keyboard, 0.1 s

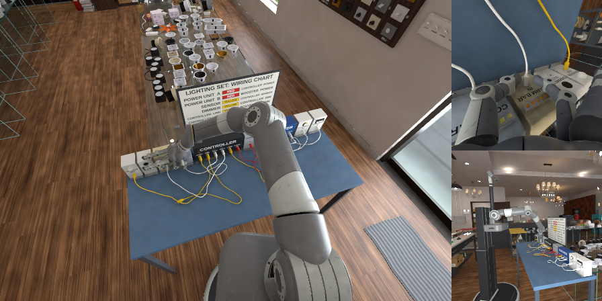R -298 909 556, -56 82 -11, -78 -57 -25, 20, tips 0 -22 175, 30 125 156, 0 21 177, -30 126 156. Base. Head 5 54. Camera 970, 0 81 59, 100 0 0

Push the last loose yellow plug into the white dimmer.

> d8 r7 s12 q1 z2 middle 0 0 1
